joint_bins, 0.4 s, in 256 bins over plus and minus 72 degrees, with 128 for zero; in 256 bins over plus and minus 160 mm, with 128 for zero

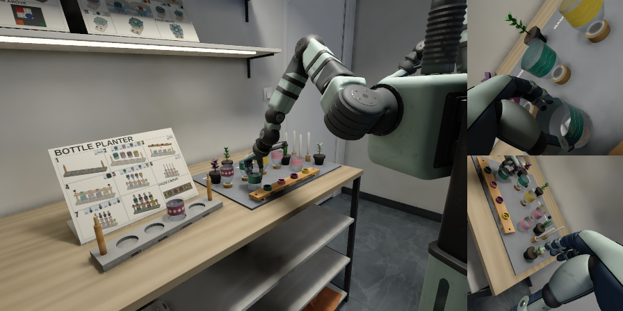R joints 170 -9 -46 121 -69 -34 -42, 389 -236 1132, 1 0 -100, 64 76 1, 81, tips 13 -10 103, 18 89 104, 3 90 105, -11 90 102. L joints 130 -10 -23 124 -11 27 21, 471 311 868, 0 0 -100, -92 -40 0, 47, tips 12 -6 105, 20 -65 105, 5 -66 105, -8 -34 50. Torso joints 712. Base. Camera -389 629 1218, 93 -25 -28, -28 -96 -5

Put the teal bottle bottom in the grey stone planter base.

128 128 128 128 128 128 128 255 128 128 128 128 128 128 128 128 128 128 128 128 138 127 128 132 130 122 129 102 128 128 128 128 128 128 128 128 128 128 128 127 127 128 128 128
